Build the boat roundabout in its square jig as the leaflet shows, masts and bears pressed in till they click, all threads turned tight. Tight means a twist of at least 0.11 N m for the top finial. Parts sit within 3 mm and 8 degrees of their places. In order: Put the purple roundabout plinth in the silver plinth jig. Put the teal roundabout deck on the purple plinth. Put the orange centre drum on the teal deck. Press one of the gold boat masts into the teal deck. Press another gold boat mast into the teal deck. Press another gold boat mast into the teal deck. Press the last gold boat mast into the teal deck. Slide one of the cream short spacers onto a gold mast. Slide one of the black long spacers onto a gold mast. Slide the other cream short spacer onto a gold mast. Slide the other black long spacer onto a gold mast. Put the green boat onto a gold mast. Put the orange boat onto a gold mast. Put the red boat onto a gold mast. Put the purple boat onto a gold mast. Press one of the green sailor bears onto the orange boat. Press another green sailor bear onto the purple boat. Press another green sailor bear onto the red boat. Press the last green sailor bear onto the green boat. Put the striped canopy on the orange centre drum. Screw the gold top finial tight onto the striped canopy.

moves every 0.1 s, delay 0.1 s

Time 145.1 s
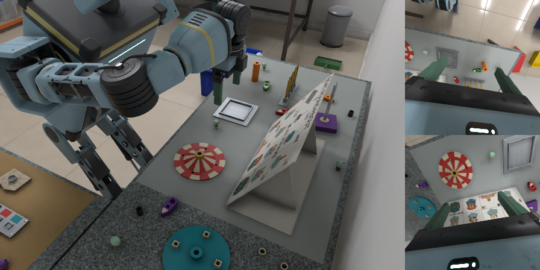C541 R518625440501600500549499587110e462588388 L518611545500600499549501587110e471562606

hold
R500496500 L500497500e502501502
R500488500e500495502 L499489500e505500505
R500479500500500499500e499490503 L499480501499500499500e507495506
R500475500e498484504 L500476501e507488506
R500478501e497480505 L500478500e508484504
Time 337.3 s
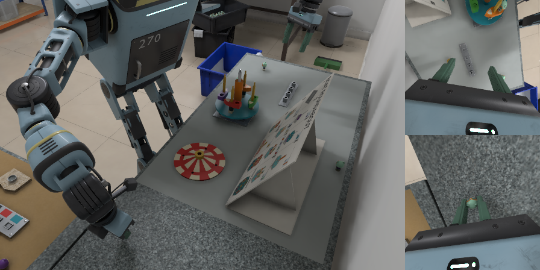C541 R450678362512597521586500450022e397611409 L583630523478597486447500585076e577586605

R523491548e482493502
R524491549
R524491548501500500500
R525491548
R525491548
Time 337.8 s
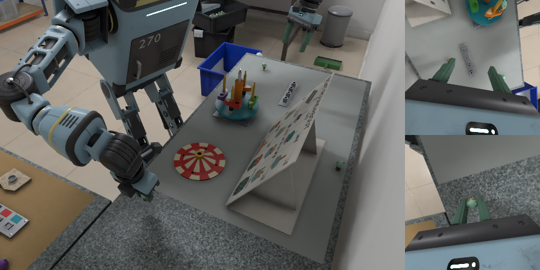C541 R463673387512597521587500450022e388609410 L583630523478597486447500585076e577586605

R524491548501499500500
R524491548
R524491548500499500500
R524491548e517501497
R524491548e521499496
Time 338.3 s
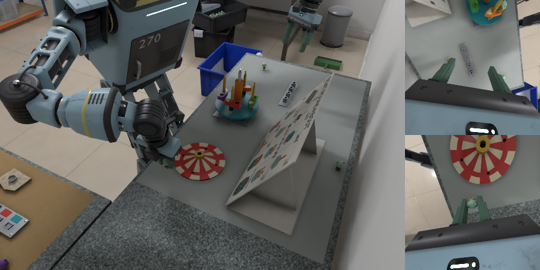C541 R476669413512597521587500451022e391610409 L583630523478597486447500585076e577586605

R524491547
R524491548
R525490547500499500500
R524491547
R524492548
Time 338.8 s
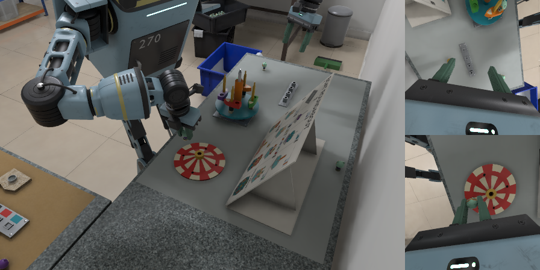C541 R489664439511597521588500452022e406611408 L583630523478597486447500585076e577586605

R524491548
R524491548e543500506
R524491547500499500500
R525491547
R525491548
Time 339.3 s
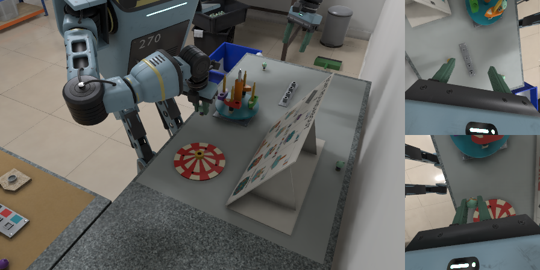C541 R501659465511597521588500453022e428612411 L583630523478597486447500585076e577586605

R524492548
R524493548
R524496546
R522500543500499499500
R517505534
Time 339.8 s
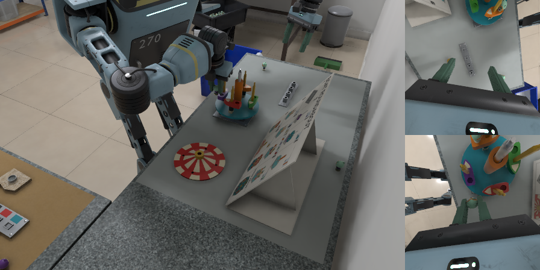C541 R514656491511597521588501453022e453613422 L583630523478597486447500585076e577586605

R510509521
R505509510
hold
R500501500
hold
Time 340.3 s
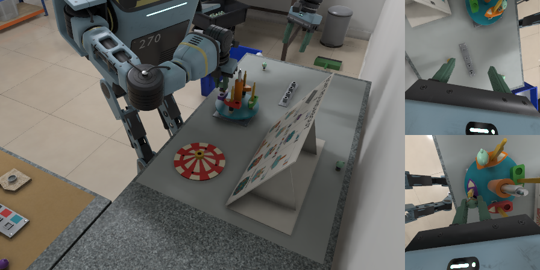C541 R518659499511597521589500454022e462615429 L583630523478597486447500585076e577586605

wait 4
R501504500
R502508500
R502510501
R501508501
R500507500
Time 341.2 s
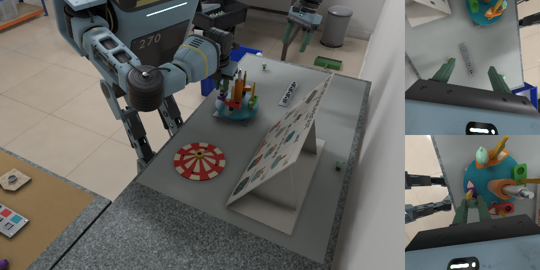C541 R519662499511597521589500454022e461616430 L583630523478597486447500585076e577586605

R500506500
R500506500501500499500
R499505500502500497500
R499506499502500496500
R500507499501500497500
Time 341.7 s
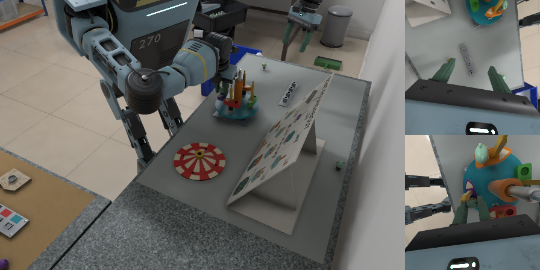C541 R519665499513596523589499454022e460618429 L583630523478597486447500585076e577586605

R500509500501500498500
R500510500501501498500
R500512499501501498500
R500514499
hold
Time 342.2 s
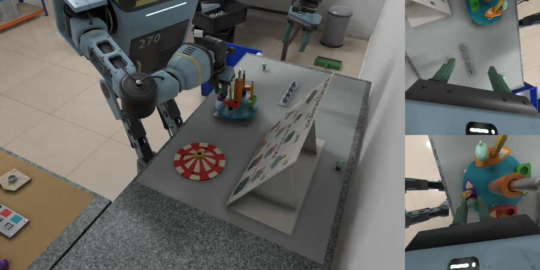C541 R518665499519595526588495453022e456620427 L583630523478597486447500585076e577586605

R501513500499500501500
hold
R501512501
R501506501498500504500
R502499501496500506500
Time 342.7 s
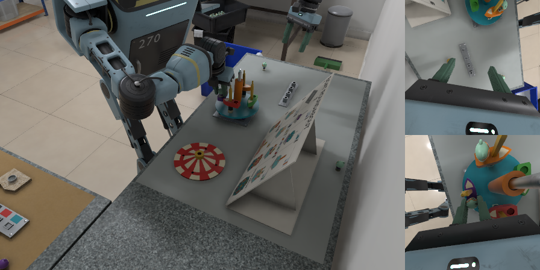C541 R518666499520594526588494453022e456621427 L583630523478597486447500585076e577586605

R502494500496498506500
R501491499497497505500
R500492499499497503500
R500495499500497501500
R500498499
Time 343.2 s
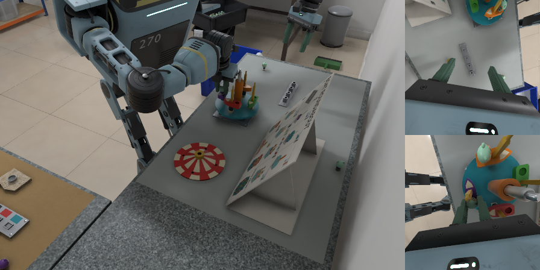C541 R519663498511597522590500456022e461617430 L583630523478597486447500585076e577586605

hold
hold
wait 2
R500503500
R500505500
R500504500
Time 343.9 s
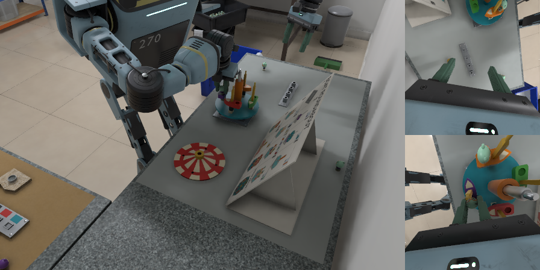C541 R519663498510597522591500458022e461616430 L583630523478597486447500585076e577586605

R500502500500500500513
hold
hold
hold
R500499500
R499494498
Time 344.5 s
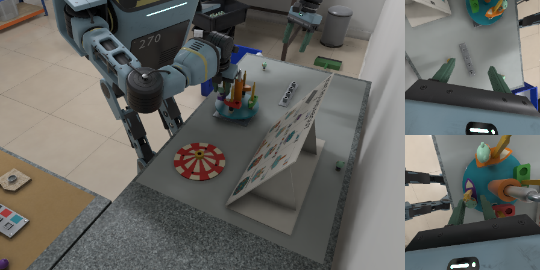C541 R519664498510597522591500458035e461617430 L583630523478597486447500585076e577586605

R497488495e498490495
R491487484
R483488473500501500500
R477488463500502500500
R475487458500503500500
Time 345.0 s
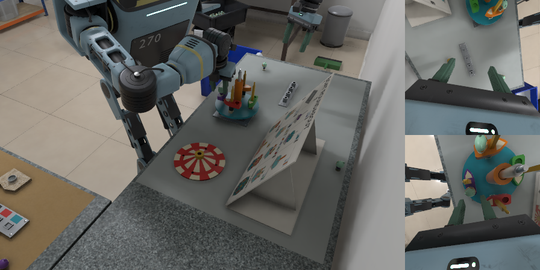C541 R515659492511597522590500457035e456613424 L583630523478597486447500585076e577586605

R474486456500503500500
R473486456501503501500
R473486456501503501500
R473486456500503500500
R474486456500503500500
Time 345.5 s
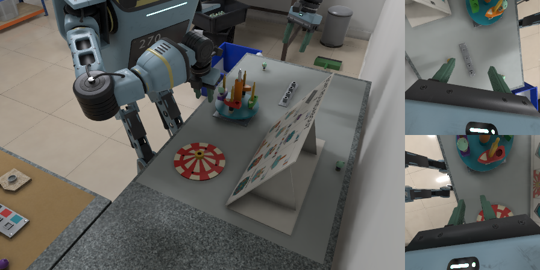C541 R501651468512597522588500452035e432609411 L583630523478597486447500585076e577586605

R474486456500503501500
R474487456500503501500e456487493
R474486456500503500500
R473486456500503500500
R473486457500503500500
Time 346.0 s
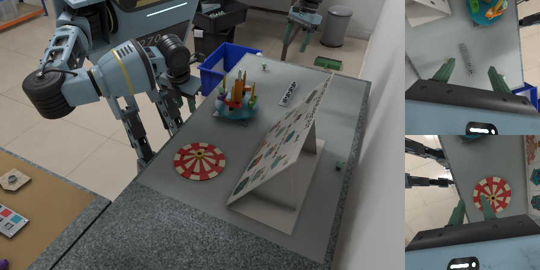C541 R487643444513597522585500447035e408603407 L583630523478597486447500585076e577586605

R474487457500503500500
R474486456500503500500
R474486456500503501500
R474486456500503501500
R476487459500502500500e480491505
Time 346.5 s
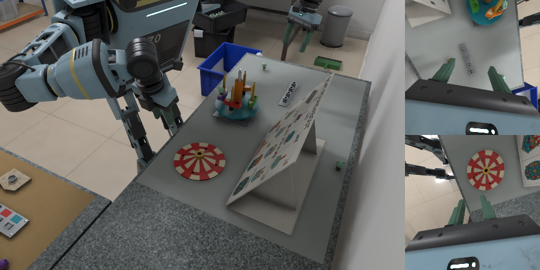C541 R472636420515597521582500442035e389599408 L583630523478597486447500585076e577586605

R478488464500502500500e482491505
R484492473
R490495482500501500500
R495498491
hold
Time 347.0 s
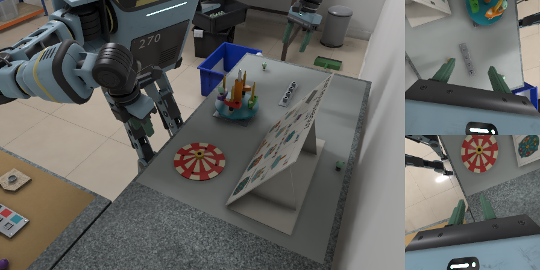C541 R462630403515597521580500440035e381596411 L583630523478597486447500585076e576586605

hold
hold
hold
B501499500
B507495500
B518487500
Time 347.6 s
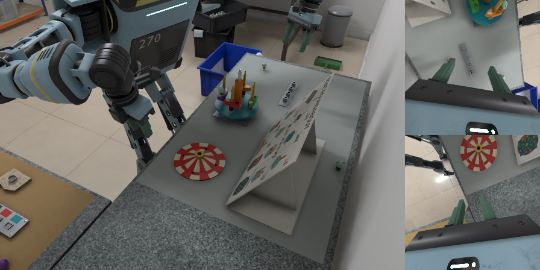C541 R462630403515597521580500440035e381596410 L583630523478597486447500585076e576586605

B529479500
B536474500
B537474500
B531478500
R500498503 B519486500
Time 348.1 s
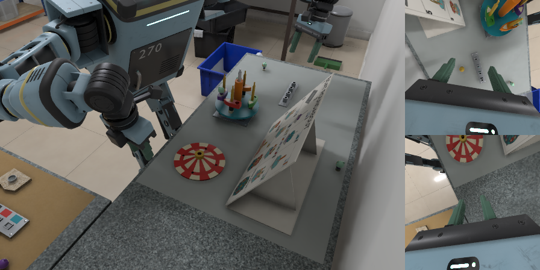C541 R465631382515597521580501440035e384596392 L586630502478597487447500585076e579586587

hold
hold
hold
hold
hold
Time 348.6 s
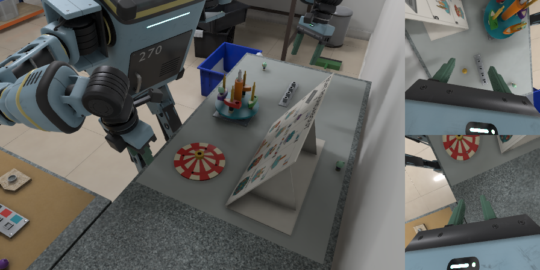C541 R465630380515597521580500440035e385596387 L587630500478597486447500584076e580586581

hold
hold
hold
hold
hold
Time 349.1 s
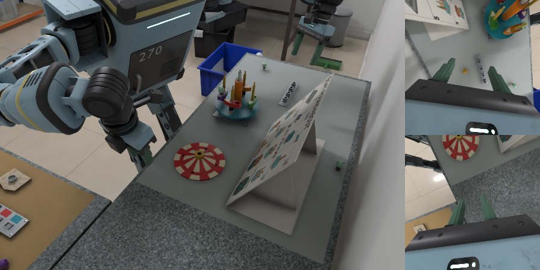C541 R465630379515597521580500440035e385596387 L587630499478597486447500585076e580586581

L504505496499498501467
L509512491498495503500
L516521484495490507500
L522528478492485511500
L526532473489482512500
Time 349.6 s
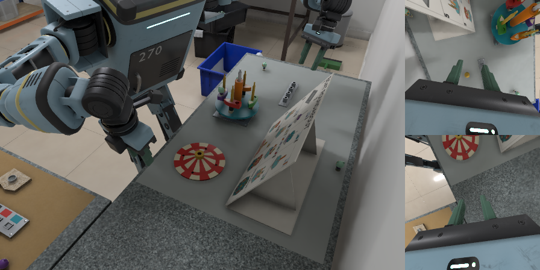C541 R465630379515597521580500440035e385596387 L592637494473594479438500578043e581587579

L528533471487480512500
L528533468486479511500
L527533465485479510500
L524531461484479509500e502520484
L521528456483478508500
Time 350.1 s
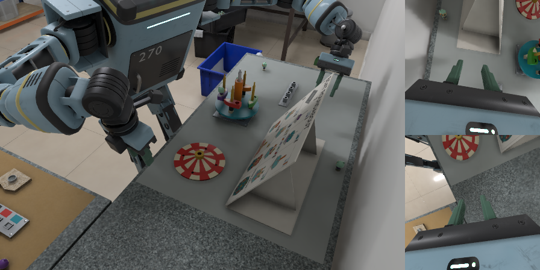C541 R465630379515597521580500440035e385596387 L606654477468578446414499551043e583597572

L516523451482478506500
L510520449483479505500
L505515447486483503500
L500512446489488501500
L495509446494494500500
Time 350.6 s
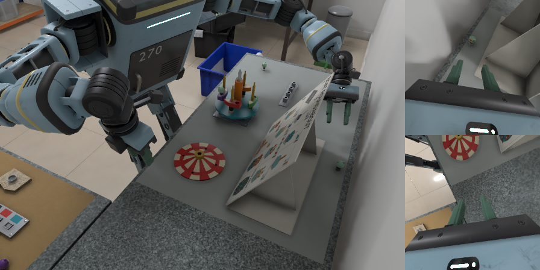C541 R465630379515597521580500440035e385596387 L613665451485556419402499518043e583610560

L491508447498498500500
L491506451
L491506458
L494504467
L495503476
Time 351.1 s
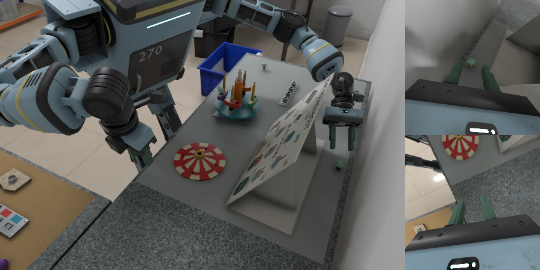C541 R465630379515597521580500440035e385596387 L609669425487553416401500515043e580617538

L497502482
L497501485
L498501491
hold
hold
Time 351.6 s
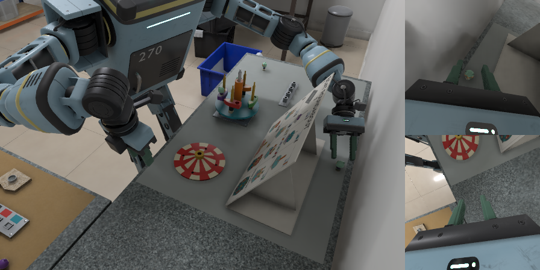C541 R465630379515597521580500440035e385596387 L607670417488553416401500515043e577619527

hold
L500500500
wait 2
L501505500
L501512500
L500519500
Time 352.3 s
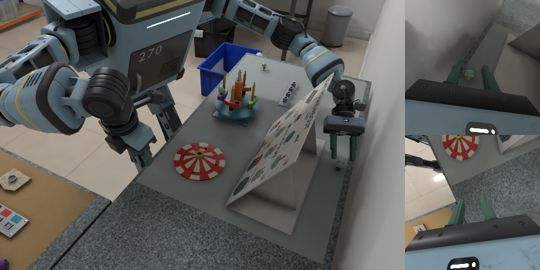C541 R465630379515597521580500440035e385596387 L608671417488553416401500515043e576619527

L500520500
L500517500
L500512500
L500506500
hold
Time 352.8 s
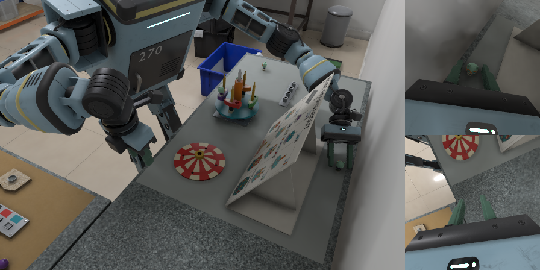C541 R465630379515597521580500440035e385596387 L608679417487553416401500515043e573625523

hold
L500500500499500500460
L500500500500500500460
L500500500500500500460
hold
